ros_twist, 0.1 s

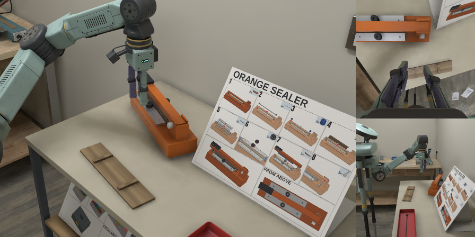R 624 -197 1043, 1 0 -100, -39 -92 0, 37. Base. Camera -86 -970 1630, 63 56 -53, 68 -73 3

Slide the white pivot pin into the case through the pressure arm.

twist: {linear: {x: -0.081, y: 0.036, z: 0.084}, angular: {x: 0.00, y: 0.08, z: 0.00}}
gripper: {position: 0.077}
cmd_vel: {linear: {x: 0.000, y: 0.000}, angular: {z: 0.00}}
